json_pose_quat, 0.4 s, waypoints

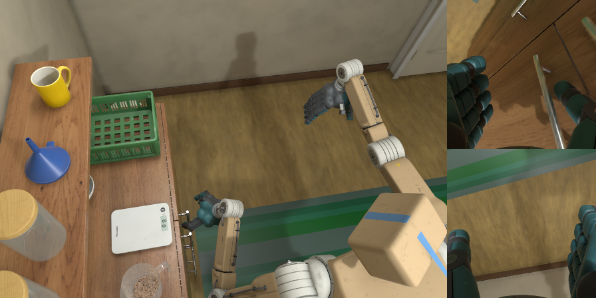R 730 -159 888, 1 -1 -100, 26 97 -1, 156, tips 0 -96 181, 43 93 184, 14 93 184, -14 93 184, -43 93 184. L 466 475 640, 32 48 -82, -69 71 15, 100, tips 0 64 181, 43 -61 184, 14 -61 184, -14 -61 184, -43 -61 184. Camera -83 509 2039, 52 -13 -84, -18 -98 4
{"right": {"position": [0.730, -0.159, 0.888], "rotation": [0.006, 0.130, 0.991, -0.007], "gripper": 0.156, "thumb": [0.000, -0.096, 0.181], "index": [0.043, 0.093, 0.184], "middle": [0.014, 0.093, 0.184], "ring": [-0.014, 0.093, 0.184], "little": [-0.043, 0.093, 0.184]}, "left": {"position": [0.466, 0.475, 0.640], "rotation": [0.247, -0.335, 0.892, 0.176], "gripper": 0.100, "thumb": [0.000, 0.064, 0.181], "index": [0.043, -0.061, 0.184], "middle": [0.014, -0.061, 0.184], "ring": [-0.014, -0.061, 0.184], "little": [-0.043, -0.061, 0.184]}}

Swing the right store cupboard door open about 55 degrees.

{"right": {"position": [0.730, -0.158, 0.888]}, "left": {"position": [0.483, 0.467, 0.640], "rotation": [0.248, -0.335, 0.892, 0.176], "thumb": [0.000, 0.065, 0.181], "index": [0.043, -0.062, 0.184], "middle": [0.014, -0.062, 0.184], "ring": [-0.014, -0.062, 0.184], "little": [-0.043, -0.062, 0.184]}}
